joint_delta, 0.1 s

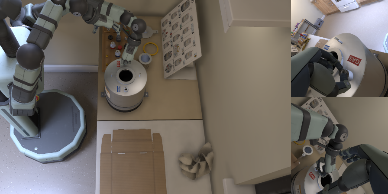R joints 162 -5 65 72 74 -42 -14, 447 33 1215, 0 0 -100, 100 0 0, 81, tips 13 -10 103, 18 89 104, 3 90 105, -11 90 102. L joints 119 2 36 51 -25 -82 -72, 532 -2 1003, -6 3 -100, 46 89 0, 4, tips 15 -26 91, 16 -48 92, 5 -37 54, -9 -36 48. Torso joints 654. Base. Camera 412 -730 2264, 14 38 -91, 99 -14 9

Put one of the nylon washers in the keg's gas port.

R500500501501500500501500 L485492506477509480503496t500495498i500502498m500500500r500500500 B500500500
